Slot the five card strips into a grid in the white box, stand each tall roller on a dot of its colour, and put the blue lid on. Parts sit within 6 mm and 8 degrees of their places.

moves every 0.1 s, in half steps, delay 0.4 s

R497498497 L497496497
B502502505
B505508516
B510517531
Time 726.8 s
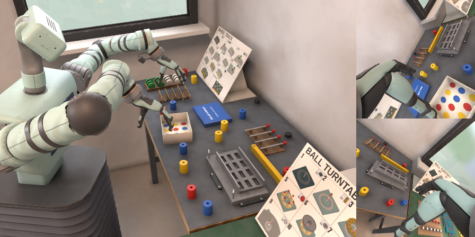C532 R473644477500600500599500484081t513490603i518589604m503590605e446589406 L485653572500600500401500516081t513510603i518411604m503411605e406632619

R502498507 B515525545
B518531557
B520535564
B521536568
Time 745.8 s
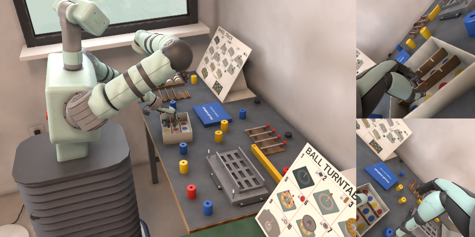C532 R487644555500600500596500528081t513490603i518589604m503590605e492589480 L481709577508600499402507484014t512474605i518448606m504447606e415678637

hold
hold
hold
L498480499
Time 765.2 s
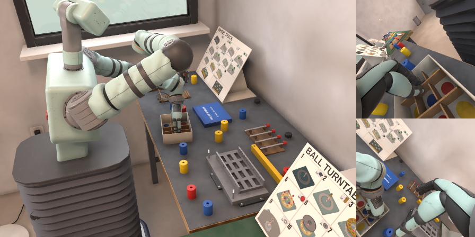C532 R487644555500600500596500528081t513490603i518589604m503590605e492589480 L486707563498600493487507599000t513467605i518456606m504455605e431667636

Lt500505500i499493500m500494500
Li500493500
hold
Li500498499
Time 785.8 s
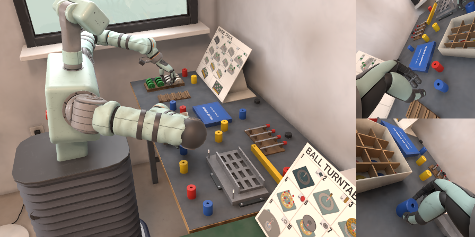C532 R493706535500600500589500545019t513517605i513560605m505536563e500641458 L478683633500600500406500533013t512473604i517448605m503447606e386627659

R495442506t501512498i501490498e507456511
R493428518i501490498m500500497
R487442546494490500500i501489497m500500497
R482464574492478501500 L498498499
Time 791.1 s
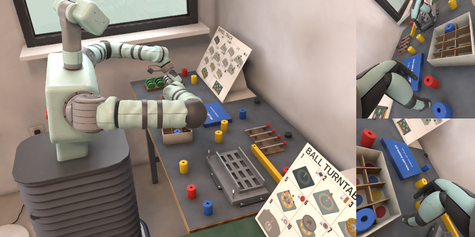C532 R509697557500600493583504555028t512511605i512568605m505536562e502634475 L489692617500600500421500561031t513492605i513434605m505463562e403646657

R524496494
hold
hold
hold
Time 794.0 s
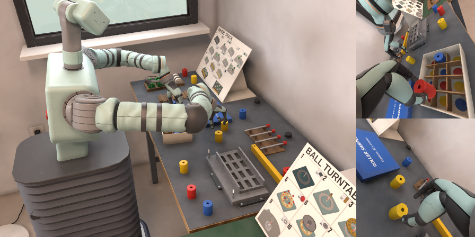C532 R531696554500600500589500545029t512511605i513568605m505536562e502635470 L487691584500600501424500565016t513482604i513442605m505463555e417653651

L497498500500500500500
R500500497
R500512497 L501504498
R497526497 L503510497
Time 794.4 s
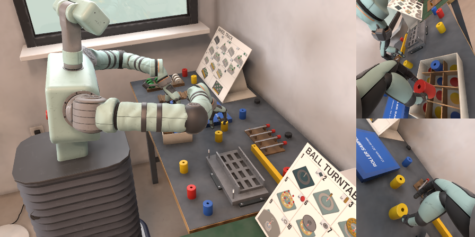C532 R531696554500600500589500545029t512511605i513568605m505536562e502635470 L485691579500600500423500564017t513482604i513442605m505462553e420655649

R497534497 L501522498
R498534499t500503500i500497500 L498532499
R498524499t500506500i500495500 L498536499
R498512499i500495500 L498536499
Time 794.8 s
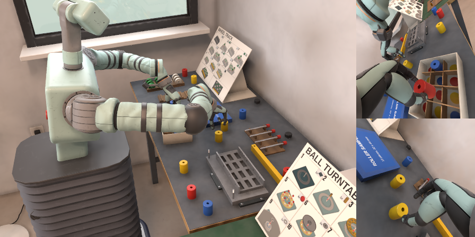C532 R531698554500600500589500545029t512511605i513568605m505536562e501636470 L485692579500600500423500564017t513482604i513442605m505462553e420655649

R497504497t500505500i500494500 L497530497
Rt500505500i500494500 L497526497t501491499i501508499
Rt500504500i500494500 L498514499t500497500i500503500
Rt500502500i500499500 L498504499t500501500i500499500
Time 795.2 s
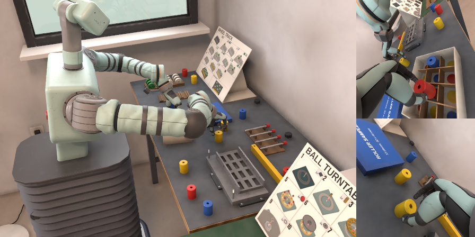C532 R531705554500600500589500545025t512513605i513566605m505536562e501641471 L486699579500600500423500564017t513482604i513442605m505462553e418660648

Rt501504499i501495499 Lt500502500
Rt501508498i501491498m500500498 Lt500502500i500498500
Rt501511497i502488497m500500497 Lt500502500i500498500
Ri501489497 Lt500503500i500497500
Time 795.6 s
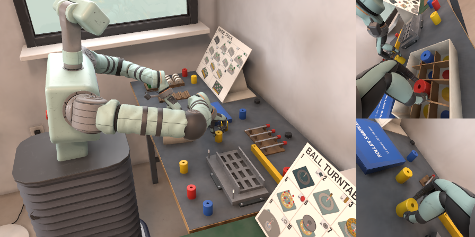C532 R531706554500600500589500545018t513518605i513560606m505536562e501641471 L486705579500600500423500564017t513482604i512442605m505462553e417663647

Rt500511497i501488497m500500497 Lt500502500i500497500m500501503
Rm500500497 Li500497500m500500505
R498486499 L498484499m500500505
R498468499t501512498m500500497 L499468502m500500505
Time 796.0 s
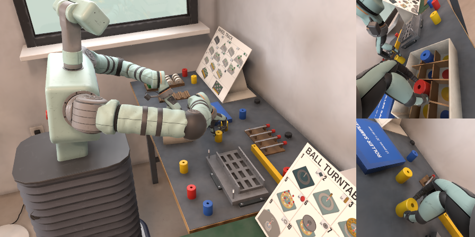C532 R531706554500600500589500545016t513519604i513559605m505536561e501641471 L486705579500600500423500564021t513484605i512439605m505462553e417663646

R494444500 L496460526m500500504
R487424502e507452498 L493462560500502500500m500501504
R461428514500494503500m500500498 L490474586500506500500t500503500i500496500
R431450528500484503500 L490488599500508500500e447462528
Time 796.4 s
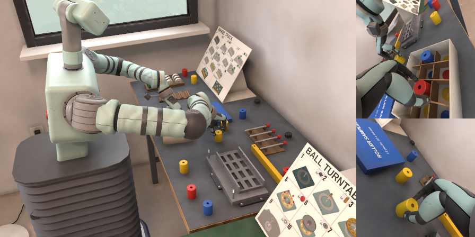C532 R531705554500600500589500545016t512519604i512558605m505536557e501641471 L486704579500600500423500564024t512486605i512436605m505463557e417663647

R414474537500476503500 L491494603500506500500e448468521
R408492540500470506500m500501499 L491496603502506501500e455470516
R407500539502466507500 L492496599502506501500
R408504537502466507500 L492496593502506501500
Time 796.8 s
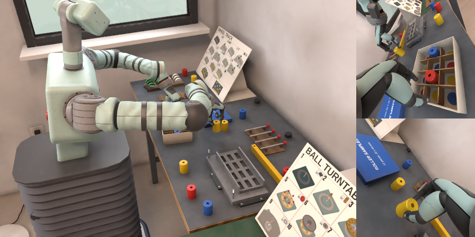C532 R527692555500600500588500547016t513519604i512558605m505536555e502632471 L485697591500600500425500566025t512487605i512435605m505464562e411653653

R407504539500466506500 L492496574503506500500
R407502539500468506500 L494496550
R411502537500470506500 L496498526
R416502534502472504500 L499496507
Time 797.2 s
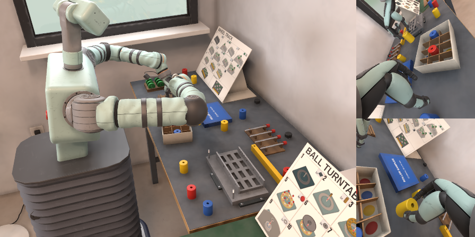C532 R507689564497600500576502565016t513519604i512558605m505537553e502632475 L483697614500600499428500569028t512489605i512432605m505464562e400646657

R433500527502480504500
R453500518
R475498508502498501500
hold
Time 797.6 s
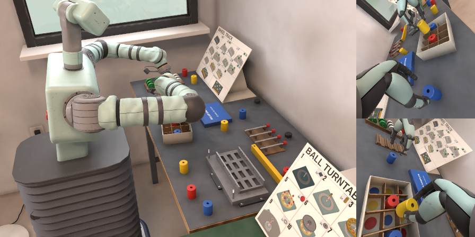C532 R487691573493600499557505582016t513519604i512558605m505537553e501634484 L482697627500600500430500571028t512489605i512432605m505464562e396644658

R498496499
hold
L498498499
R498502499 L498508499
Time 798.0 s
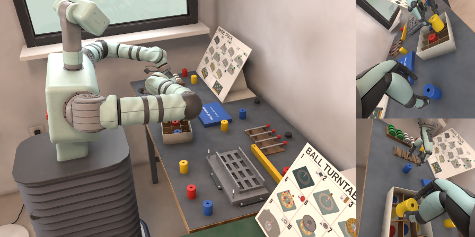C532 R476691578491600499549505587016t513519604i512558605m505537553e499636490 L482696627500600501430500571028t512489605i512432605m505464562e396644658

R498508499 L500522497498500499500
R500518497 L501532496
R500530497 L500534497t500498500i500501500
R498536496 L497526497t500494500i500505500
R498538496500500503500 L497516497
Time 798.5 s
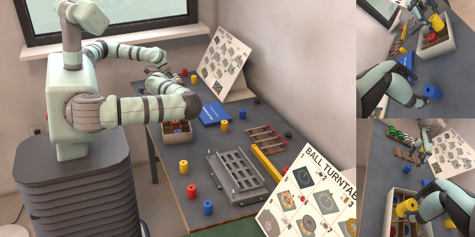C532 R476691578491600499549505587016t513519604i512558605m505537553e499636490 L482697627500600501430500571028t512489605i512432605m505464562e396644658

R498534499499500504500 L498508499t500495500i500505500
R498526499499500504500t501510498i502490498 Lt500496500i500506500
R500516497500500503500t500505499i501495499 Lt500496500i500506500
R500506497t500499500i499500500 L498496496t500496500i500506500
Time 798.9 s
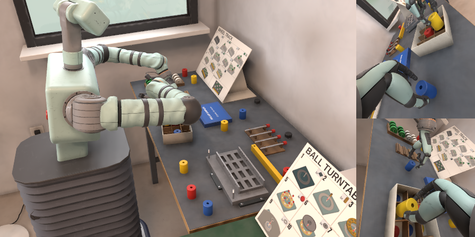C532 R476698578491600499549505587016t513519604i512558605m505537553e498641490 L482705627500600500430501571026t512487605i512433605m505464562e396649657

R500500497i499501500 Lt500498499i500503499
Rt500499500i500502500 Lt500494499i501506499m500500499
Rt500498500i500502500 Lt501490498i502510498m500500497
R498498499t500496500i500504500 Lt501489498i502511498
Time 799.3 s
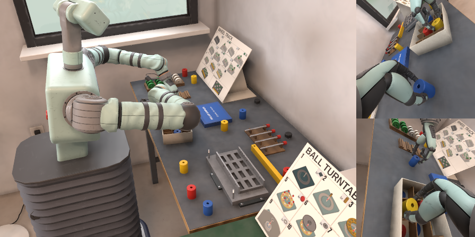C532 R476705578488599499549507587017t513519604i513559605m505537553e497646490 L482706627500600500430500571018t513482605i512439606m505464562e396650656

Lt501488497i501512497m500500497
Lm500500497
Ri500502500
Lm500500497
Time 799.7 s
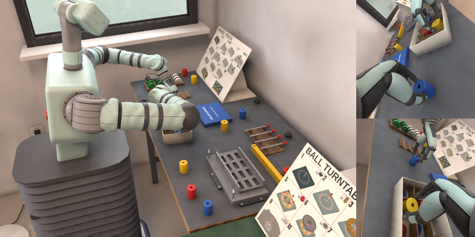C532 R476705578488599499549507587020t512517605i512561605m505537553e497646490 L482706626500600500430500571016t512481605i513441605m505464561e397650656

Lt501490498i502510498
R498482496 L498482499t500494499i501506499m500500497
R501464493 L498462499t500495499i501505499m500499499
R509458468500498500500m500499504e515466470 L496438489
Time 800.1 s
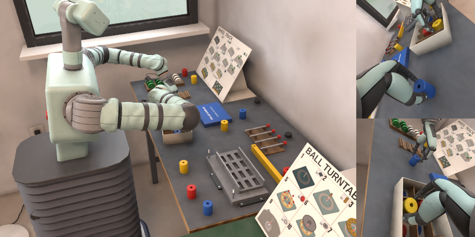C532 R476705578488599499549507587025t512514605i512564605m505537553e497646490 L482706626500600500430500571015t513481604i512441605m505464557e397650656

R522460434501496498500t500499500i500501500m500500505e520464436 L495420475m500499501
R528474411501492498500t500497500i500503500m500500505 L490430447503496503500t501493499i501507499
R533490399501488498500m500500505 L483456415505494507500t501492499i501508499
R533498397500486497500m500500504 L482476398506492508500t501491498i501509498m500500499
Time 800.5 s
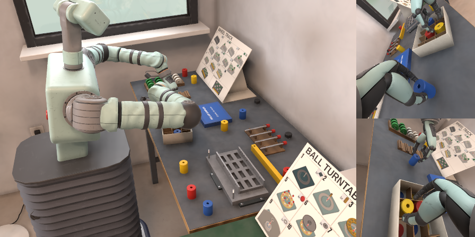C532 R477701577488599499549507587025t512514605i512565605m505537553e498644489 L482701626500600500430500571017t513481604i512441605m505463554e396648657

R531500395500484497500m500500503 L482490395506492508500t501490498i502510498
R528500396501484496500i501501500 L481496399506492508500t501489498i502511497m500500498
R526498396501484496500 L481498405505492507500t501488497
R524498394500484497500 L486506427503494505500i501511497
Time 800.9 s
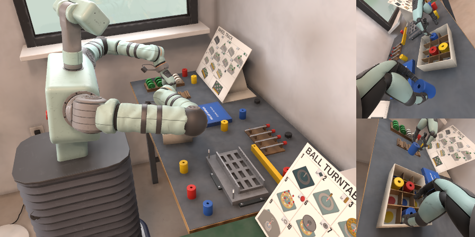C532 R482696560489599499544505590028t512512605i512567605m505537559e501638470 L480690615498600502428497569017t513481604i513441606m505463555e398640658

R523498393500486497500 L491512455
R520498393500486497500 L495510478t501490498i501510498
R517498394501484496500 L496502492t500494499i500507499
R514498394501484496500 Lt500495499i500505499m500500501
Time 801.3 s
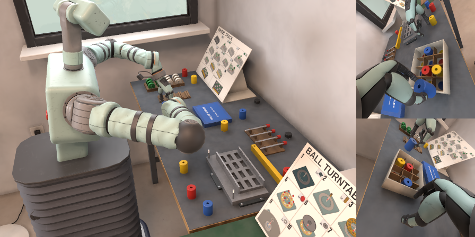C532 R490697535493600499532503595029t512511605i513568605m505537562e498634445 L476689591492599508424489564016t513481604i513442605m505463553e409643656

R513498393500484497500 Lm500500502
R511498394500486497500 Li501506499
R511498394500486497500
R510498396500486497500
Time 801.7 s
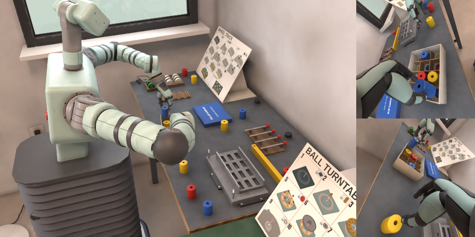C532 R495697511496600500521501598029t512511605i513568605m505537562e486626423 L475691587491599508424488563016t513481604i513441606m505463553e413646654

R506498403500490497500
R504498422498494499500
R503496447
R501496472
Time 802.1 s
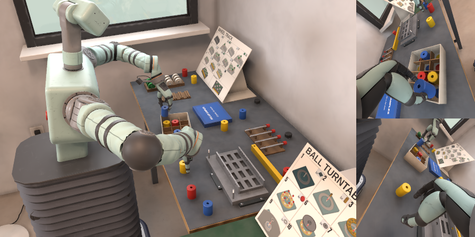C532 R498696488499600500510500600029t512511605i513568605m505537562e470617409 L475691587491599508424488564017t513481604i513441606m505463555e413646654

hold
hold
hold
hold
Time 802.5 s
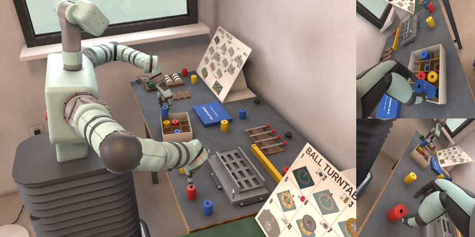C532 R499696473500600500506500600029t512511605i513568605m505537562e460613404 L475691587491599508424488563017t513481604i513441606m505463555e413646654

R497498500
L497498503
hold
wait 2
R497512500 L500504500
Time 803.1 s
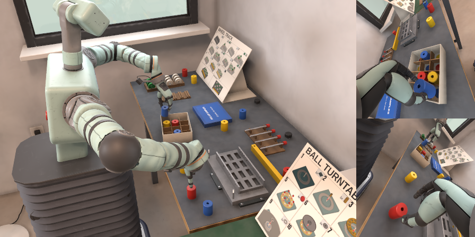C532 R499696472500600500506500600029t512511605i513568605m505537562e459612404 L475691587491599508424488564017t513481604i513441606m505463555e413646654

R497528500501498498500 L503514500500498500500
R497534500 L503524500
R497534500t501503500i500497500 L500530500
R498524499t501505500i500495500 L498536499
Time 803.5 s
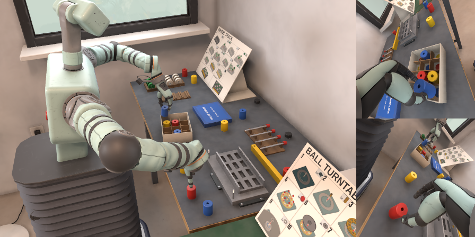C532 R499697472500600500506500600029t512511605i513568605m505537562e459612404 L475691588491599508424488563017t513481604i513441606m505463555e413646654

R497514500t500505500i500495500 L498536499502500501500
Rt500505500i500495500e507498504 L497530500
Rt500504500i500495500 L497522500502500501500t501496500i501505499m500500501
Rt500504500i500495500 L497512500t500499500i500502500
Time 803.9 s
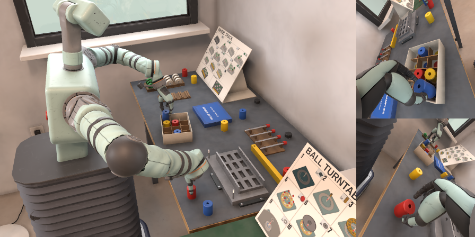C532 R499705472500600501505499600027t513512605i513567605m505537562e462616404 L476698587490599508423488563017t513481604i513441606m505463555e413650654

Rt500504500i500495500 L497504500t500501500i500499500m500500499
Rt500501500i500499500 Li500498500m500500499
Rt500505499i500496499 Lt500502500i500497500
Rt501509498i501492498m500500497 Lt500503500i500497500
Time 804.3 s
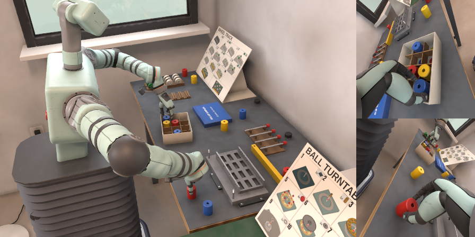C532 R498706472500600500505500600019t513517605i513560605m505537562e463617405 L476705587489599509423486563017t513481605i513441606m505463556e413654652

Rt500511497i501489497 Lt500504500i500496500
Li500496500
Rt500511498i501489498m500500497 Lt499504500i499496500
R499498502t501511498 Lt499504500i500496500
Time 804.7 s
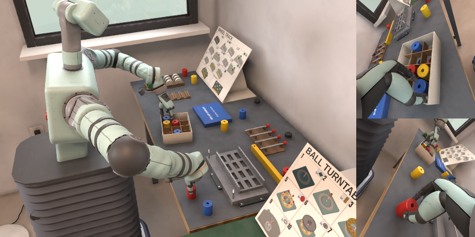C532 R498706472500600500505500600017t513519605i513559605m505537562e464617405 L476705587489599509423486563019t513483604i513439605m505463555e412654652

Rm500500497 L499498502t499504500
R499496502 Lt499504500
Rm500500498 Lt499504500
Lt498505500
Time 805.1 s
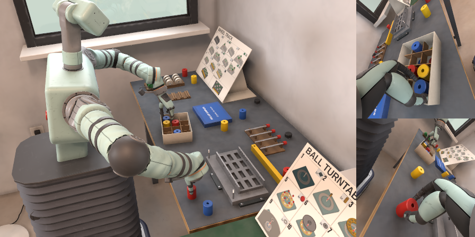C532 R499706472500600500505500600016t513519604i513558605m506537559e464617405 L476705587489599509423486563021t513484604i513437605m505463555e413654652

Rm500500498 Li499499501
hold
hold
Rm500501499
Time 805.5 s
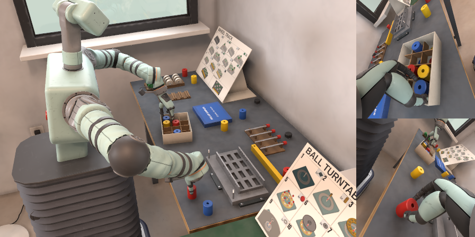C532 R499706472500600500505500600016t513519604i513558605m506537555e464617405 L476705587489599509423486563023t513485604i513435605m505463555e413655652

L499500502502500501500i500499500
R499492502 L499494502
R499476502 L499480502
R497454503 L506466500i500499499
R497428510 L532460493500496497500t500499500i500500499m500500502
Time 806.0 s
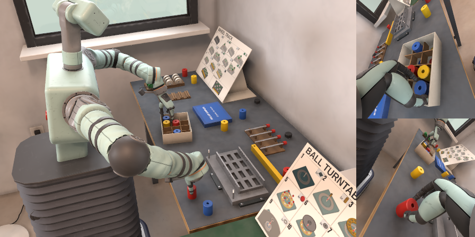C532 R499706472500600501505499600016t513519604i513558605m506537553e464617405 L476705587489599509423486563024t513486604i512436606m505463555e413654652

R498418530500502500500 L561464487498492496500t501501500i500496499m500501504
R504438564499506502500 L581478482497490495500i500497500m500500505
R507466590499508502500 L592492481497486495500m500500505e562524461
R506484605500512503500 L596498482497484495500e560526457
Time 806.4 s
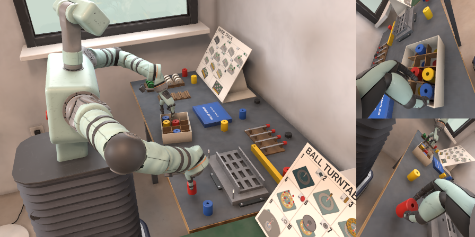C532 R499699473500600500505500600017t513519604i513558605m506538553e462614404 L478700587489599509423486562027t512489604i512435605m505463555e414652652

R501494606500516503500 L595496481496484492500
R494498605500516503500 L591496480496484492500m500500501
R487498607500518503500e578520575 L591496480496484492500
R483500606500518503500 L592498481496484489500
